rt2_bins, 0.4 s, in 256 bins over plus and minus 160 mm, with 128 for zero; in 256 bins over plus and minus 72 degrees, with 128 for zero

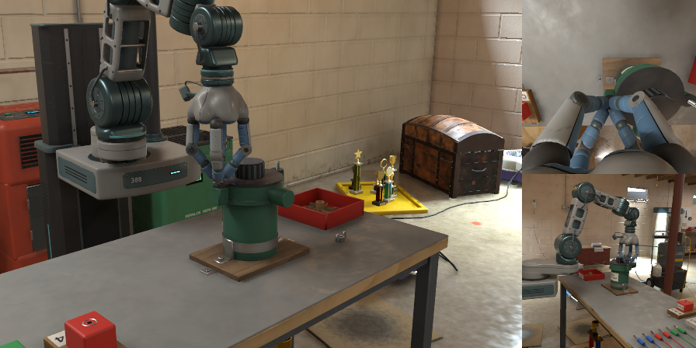R 563 -45 197, 0 0 -100, 65 76 0, 6, tips 0 -12 156, 12 0 156, 0 13 156, -14 0 156. Base. Camera 1438 -670 486, -74 62 -27, 64 77 0

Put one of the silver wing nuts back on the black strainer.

0 128 128 128 128 128 128 225 128 114 132 144 128 132 128 145 133 111 128 134 128 128 128
